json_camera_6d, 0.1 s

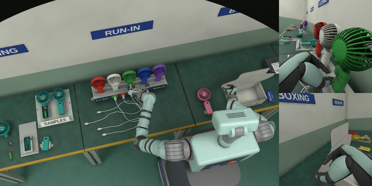R 569 -40 1825, -42 -37 83, 85 -46 23, 14, tips 13 21 105, 13 58 105, 6 37 62. L -60 -42 1909, -17 -49 85, 98 -17 10, 3, tips 13 -28 104, 13 -49 105, 5 -37 55. Base. Camera 1894, 2 -41 -91
{"right": {"position": [0.569, -0.040, 1.825], "rotation": [-0.299, -0.807, -0.509, 0.855, -0.464, 0.233], "gripper": 0.014, "thumb": [0.013, 0.021, 0.105], "index": [0.013, 0.058, 0.105], "middle": [0.006, 0.037, 0.062]}, "left": {"position": [-0.060, -0.042, 1.909], "rotation": [-0.095, -0.854, -0.512, 0.981, -0.167, 0.096], "gripper": 0.003, "thumb": [0.013, -0.028, 0.104], "index": [0.013, -0.049, 0.105], "middle": [0.005, -0.037, 0.055]}, "base": [0.000, 0.000, 0.000]}

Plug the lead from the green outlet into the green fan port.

{"right": {"position": [0.569, -0.040, 1.825], "rotation": [-0.299, -0.807, -0.509, 0.855, -0.464, 0.233], "gripper": 0.014, "thumb": [0.013, 0.021, 0.105], "index": [0.013, 0.058, 0.105], "middle": [0.006, 0.037, 0.061]}, "left": {"position": [-0.061, -0.044, 1.911], "rotation": [-0.095, -0.854, -0.512, 0.981, -0.167, 0.096], "gripper": 0.000, "thumb": [0.014, -0.033, 0.103], "index": [0.014, -0.044, 0.104], "middle": [0.005, -0.037, 0.055]}, "base": [0.000, 0.000, 0.000]}
